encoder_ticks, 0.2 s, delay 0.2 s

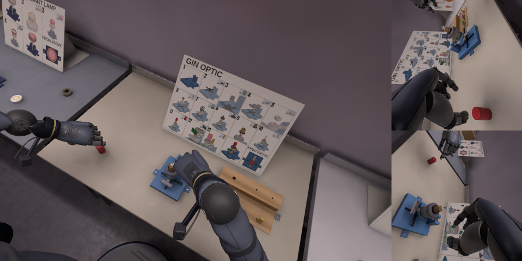R joints 38 22 -43 131 -139 86 163, 442 -8 1097, 44 0 -90, 19 98 9, 13, tips 15 27 125, 15 67 125, 6 43 74, -10 40 66, -22 39 59. L joints 71 103 -105 126 110 -15 -75, 375 356 990, 40 6 -92, -44 89 -13, 29, tips 15 -17 124, 15 -77 125, 7 -44 74, -10 -40 66, -22 -40 59. Torso joints 804. Camera 216 -89 1647, 53 22 -82, 53 -84 12
2485,2304,1563,3536,470,3028,3899,13,15,27,125,15,67,125,6,43,74,-10,40,66,-22,39,59,2853,3217,857,3482,3303,1874,1193,29,15,-17,124,15,-77,125,7,-44,74,-10,-40,66,-22,-40,59,804

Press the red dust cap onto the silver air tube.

2431,2393,1661,3547,594,2960,3828,13,15,27,125,15,67,125,6,43,74,-10,40,66,-22,39,59,2835,3204,821,3517,2715,1918,1743,29,15,-17,124,15,-77,125,7,-44,75,-10,-40,66,-22,-40,59,804
